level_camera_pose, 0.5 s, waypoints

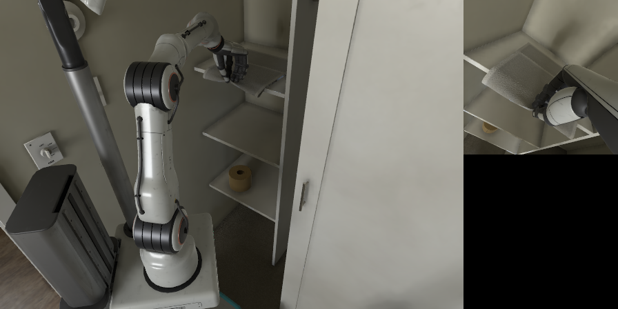R -36 544 1158, 3 99 12, 61 -12 79, 0, tips 21 58 177, 31 75 179, 6 74 178, -18 70 173, -39 72 155. Camera 1798, -3 64 77, 100 4 0
R491636539503599512561488579000t500500500i500500500m500500500r500500500l500500500

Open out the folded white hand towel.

R491635540503599513561488578000t502521492i498485495m500495498
